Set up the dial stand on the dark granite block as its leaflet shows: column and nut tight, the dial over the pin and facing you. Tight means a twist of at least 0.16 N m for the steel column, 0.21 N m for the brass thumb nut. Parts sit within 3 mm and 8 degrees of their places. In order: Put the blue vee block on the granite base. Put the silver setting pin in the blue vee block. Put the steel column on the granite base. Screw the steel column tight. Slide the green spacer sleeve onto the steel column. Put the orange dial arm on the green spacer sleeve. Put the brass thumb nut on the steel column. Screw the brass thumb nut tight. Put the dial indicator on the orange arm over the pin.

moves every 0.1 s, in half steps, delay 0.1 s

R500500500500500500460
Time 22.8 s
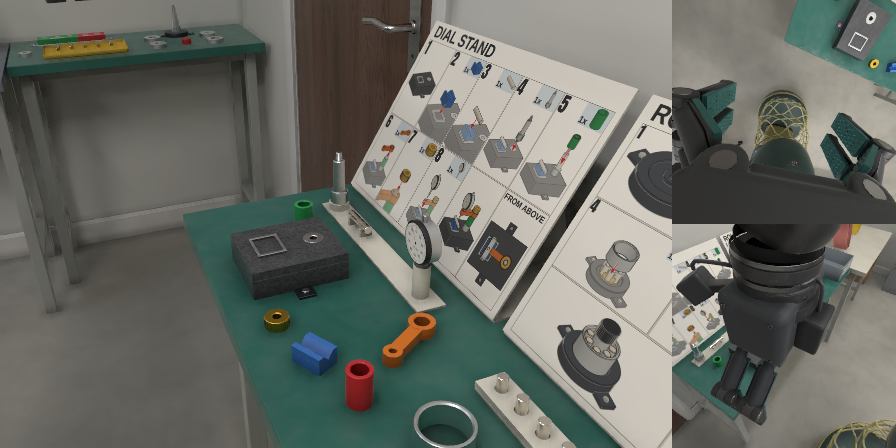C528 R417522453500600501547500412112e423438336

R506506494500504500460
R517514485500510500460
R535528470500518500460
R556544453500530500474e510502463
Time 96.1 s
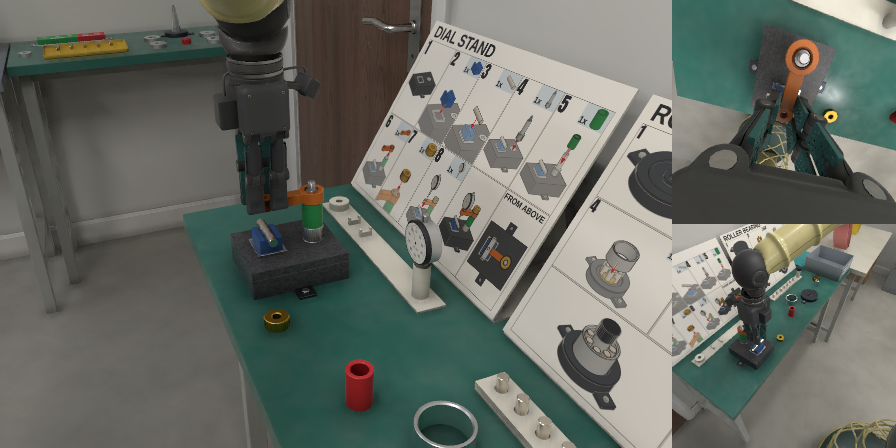C528 R477578430500600501538501408018e468479318

hold
hold
hold
hold
R499484499500498500511
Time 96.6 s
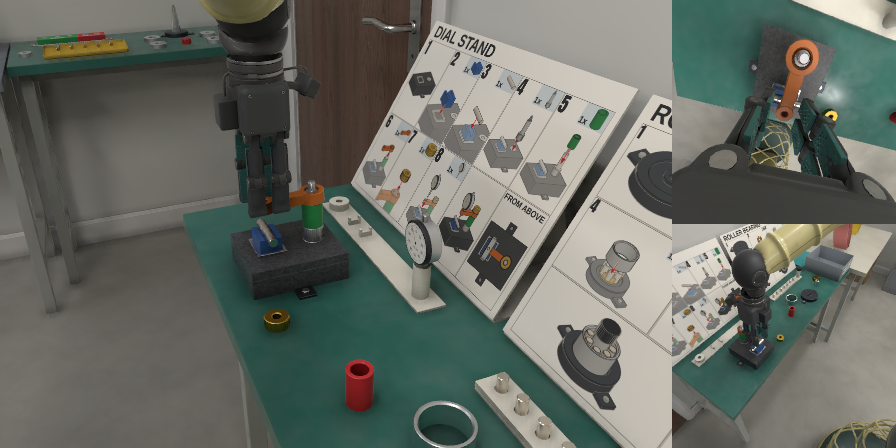C528 R477578430500600501538501408034e468479318

R500468497500490500500
R503452486500466500500e499502472
R505448472500438500500e506514453
R509470456500416500500e513530440
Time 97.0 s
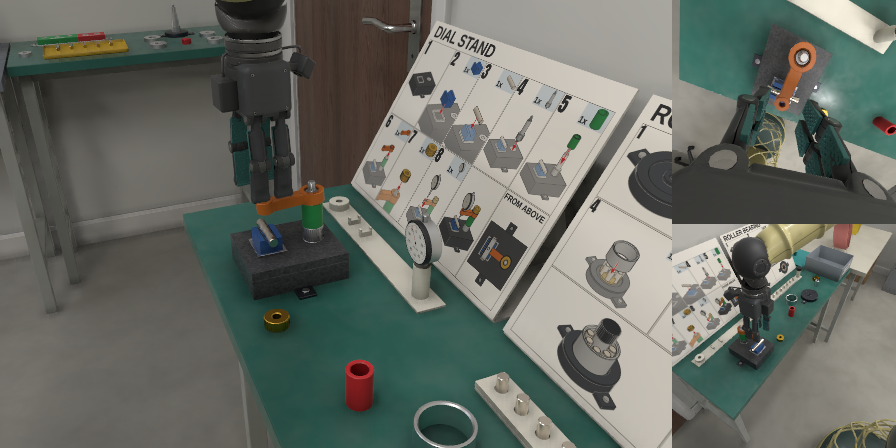C528 R477572429500600501549501413045e468478315

R510500446500404500500e520544436
R513530440500400500500e524556432
R514548436499398499500e524562432
R513566435499396499500e523568436
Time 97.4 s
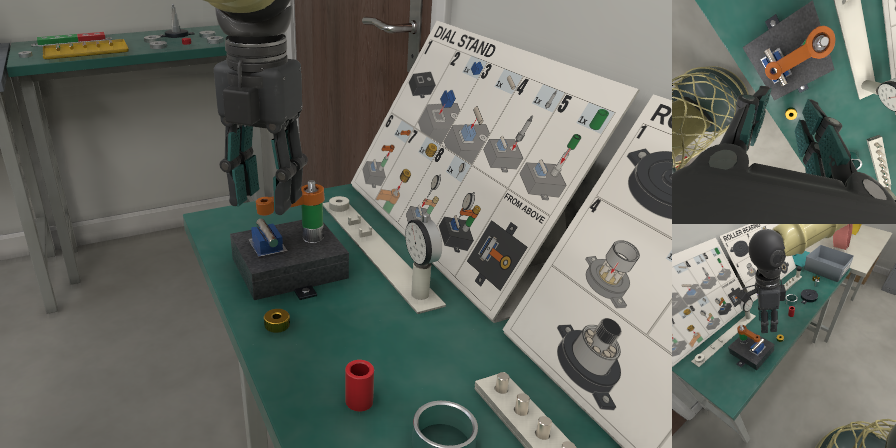C528 R480572416500600501596500472045e471487300

R511574439500400500500e518568440
R509578447500408500500e517566450
R506574459500420500500e515558464
R504558476500448500500e509538481
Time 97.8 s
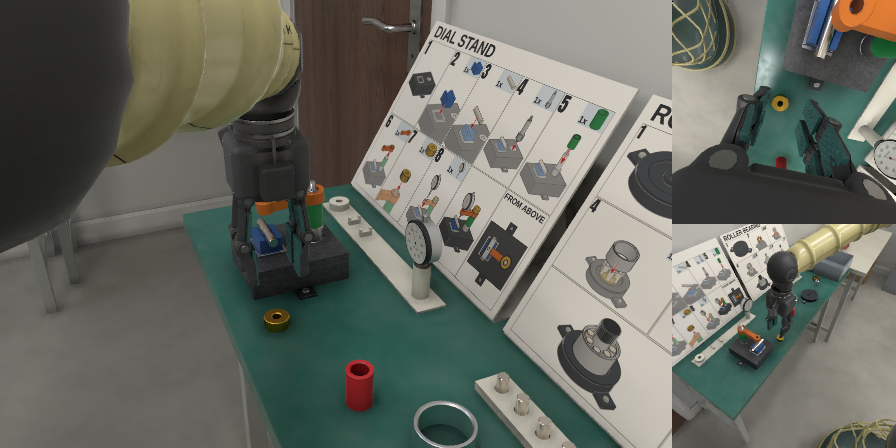C528 R483588404501600501591499542045e475501287

R501540490500476500500e506522494
R499518499e503508500
Re501502501
hold
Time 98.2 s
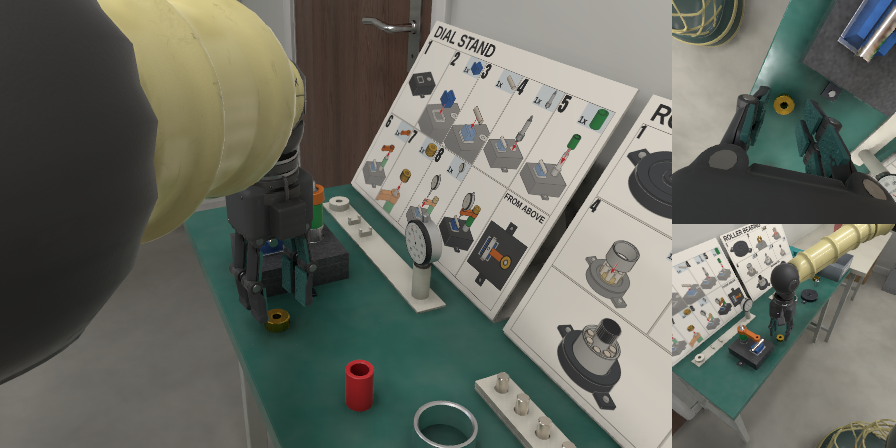C528 R483595401500600501582499558045e477507285

R500500500
R500502500
R499512501
R500524503
R500530503
